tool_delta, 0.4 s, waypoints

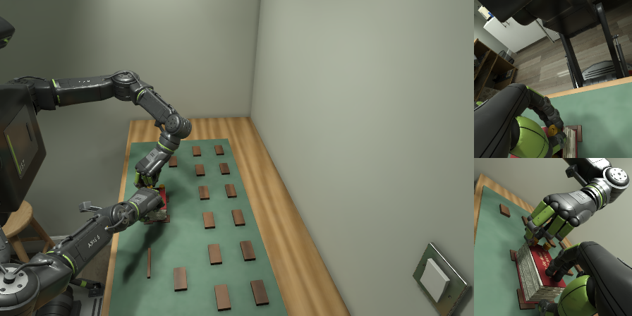R -222 704 790, 15 89 44, 28 -46 84, 33, tips 15 22 124, 24 71 125, 6 71 125, -10 40 66, -21 39 59. L -246 691 898, -1 100 0, 79 1 61, 8, tips 19 -35 123, 23 -53 123, 7 -63 125, -10 -43 56, -22 -42 51. Base. Camera 1587, 3 53 84, 100 -6 0

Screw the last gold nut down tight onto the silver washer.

R499497504502500500501t500500500m500501502r500500500l500500500 L497500500499500500505t498504500i500497500m500499500r500500500l501501500 B500500500
